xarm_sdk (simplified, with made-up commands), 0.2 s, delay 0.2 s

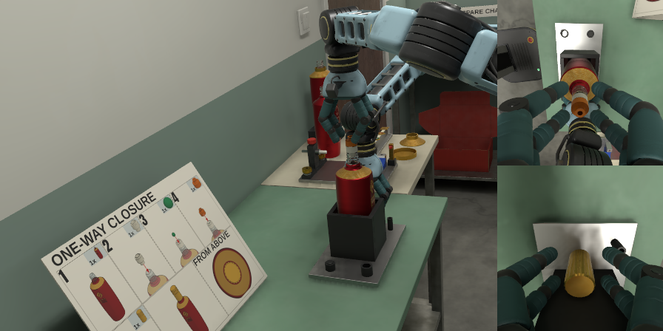R 499 -83 70, 1 5 -100, -99 12 0, 47, tips 19 -32 131, 19 32 131, -19 32 131, -19 -31 132. L 505 26 292, 2 0 -100, 99 -12 2, 24, tips 19 20 131, 19 -20 131, -19 -20 131, -19 20 132. Base. Camera 276 1145 673, 35 -87 -35, -94 -33 -14
right.set_servo_cartesian([498.8, -83.1, 70.0, 180.0, 2.8, -97.0])
right.set_gripper_position(358)
right.move_thumb(18.7, -31.7, 131.3)
right.move_index(18.6, 31.6, 131.3)
right.move_middle(-18.6, 32.1, 131.4)
right.move_ring(-18.6, -31.4, 131.5)
left.set_servo_cartesian([504.7, 25.6, 291.8, 179.0, 0.0, 83.0])
left.set_gripper_position(179)
left.move_thumb(18.6, 19.8, 131.2)
left.move_index(18.6, -20.0, 131.3)
left.move_middle(-18.6, -19.6, 130.9)
left.move_ring(-18.6, 19.8, 131.6)
base.move(0.0, 0.0, 0.0)

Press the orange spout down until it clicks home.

right.set_servo_cartesian([498.7, -83.7, 69.3, 180.0, 2.8, -97.0])
right.set_gripper_position(363)
right.move_thumb(18.7, -31.9, 131.3)
right.move_index(18.6, 32.3, 131.3)
right.move_middle(-18.6, 32.5, 131.1)
right.move_ring(-18.6, -31.7, 131.5)
left.set_servo_cartesian([505.5, 25.0, 297.1, 180.0, -0.1, 83.0])
left.set_gripper_position(157)
left.move_thumb(18.6, 17.3, 131.2)
left.move_index(18.6, -16.9, 131.4)
left.move_middle(-18.6, -17.1, 130.9)
left.move_ring(-18.6, 16.9, 131.1)
